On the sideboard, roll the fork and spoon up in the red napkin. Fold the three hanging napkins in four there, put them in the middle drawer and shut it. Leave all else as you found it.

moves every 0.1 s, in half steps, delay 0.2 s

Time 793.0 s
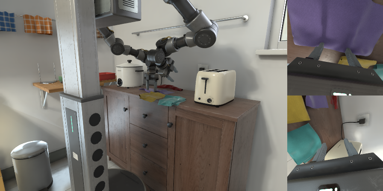C513 R549531519559558557541418540056e574474461 L515564577500600500570500428070e452481572

hold
hold
L501500503
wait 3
L500504500
L498512499
L498514499
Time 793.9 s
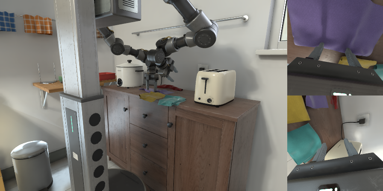C513 R549531519559558557541418540056e574474461 L515564577500600500570500428070e452481572

L499510502
L499506502
L500504500
L500504500
L500504500
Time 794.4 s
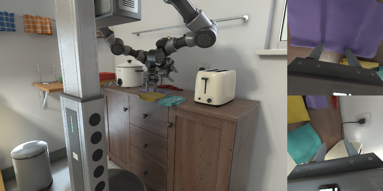C513 R549531519559558557541418540056e574474461 L514567577500600500570500428070e452481572

hold
L498504499
L500504500
L500504500
L498504499500500500492
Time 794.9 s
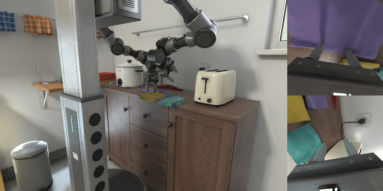C513 R549531519559558557541418540056e574474461 L514568577500600500570500428070e452482572

hold
hold
hold
L500504500500500500490
L500504500500500500490
